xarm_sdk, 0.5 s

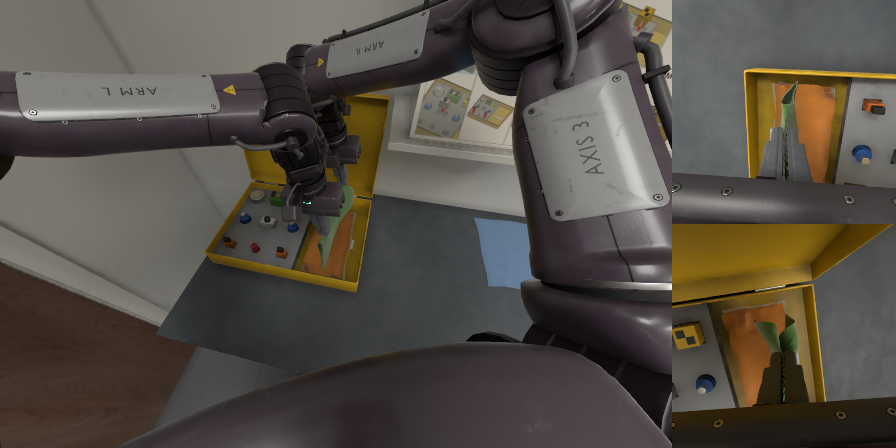R 571 -157 197, -2 -20 -98, -51 -84 18, 2. L 423 -71 197, -9 -15 -98, 50 85 -17, 2. Base. Head -15 52. Camera 129 -20 599, 59 -16 -79, -26 -97 0
right.set_servo_cartesian([570.8, -157.0, 197.0, 169.8, -5.0, -30.6])
right.set_gripper_position(14)
left.set_servo_cartesian([423.3, -70.6, 197.1, -170.1, 0.1, 149.3])
left.set_gripper_position(18)
base.move(0.0, 0.0, 0.0)
head.move(-15.1, 51.9)

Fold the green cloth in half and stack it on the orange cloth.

right.set_servo_cartesian([561.0, -196.7, 168.5, 168.1, -5.3, -27.6])
right.set_gripper_position(12)
left.set_servo_cartesian([409.0, -117.9, 168.3, -168.2, 0.0, 152.2])
left.set_gripper_position(37)
head.move(-14.9, 51.9)
